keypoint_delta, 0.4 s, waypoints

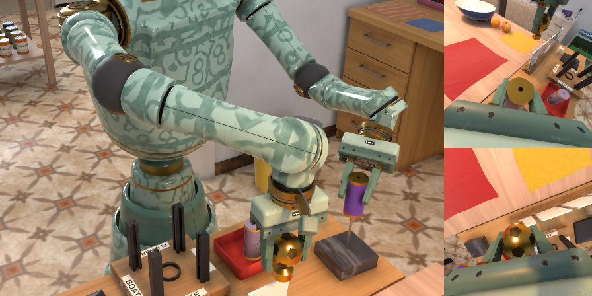R 107 610 668, 0 100 0, -92 0 -40, 54. L 264 631 868, -38 53 -75, -89 0 45, 37. Base. Camera 816, 1 52 85, 100 -1 0

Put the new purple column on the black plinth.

R500500500490499496509499504 L491510504515502492499496500 B500500500
